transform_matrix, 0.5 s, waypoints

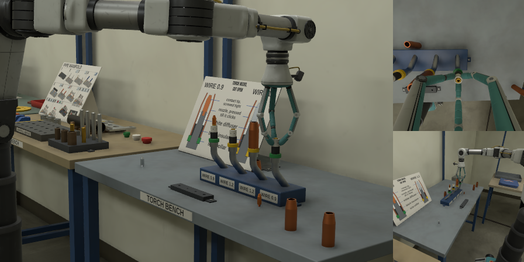R 539 -532 170, -2 -3 -100, -64 -77 4, 15, tips 0 -15 199, 12 7 199, -11 7 199. Base. Camera -818 -1569 482, 70 69 -17, 70 -71 1
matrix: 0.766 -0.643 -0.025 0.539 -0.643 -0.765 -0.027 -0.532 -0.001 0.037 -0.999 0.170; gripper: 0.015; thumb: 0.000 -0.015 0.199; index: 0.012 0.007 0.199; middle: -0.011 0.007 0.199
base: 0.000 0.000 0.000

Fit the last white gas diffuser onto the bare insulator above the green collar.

matrix: 0.766 -0.643 -0.024 0.540 -0.643 -0.765 -0.027 -0.532 -0.001 0.037 -0.999 0.170; gripper: 0.025; thumb: 0.000 -0.019 0.199; index: 0.017 0.010 0.199; middle: -0.016 0.009 0.199
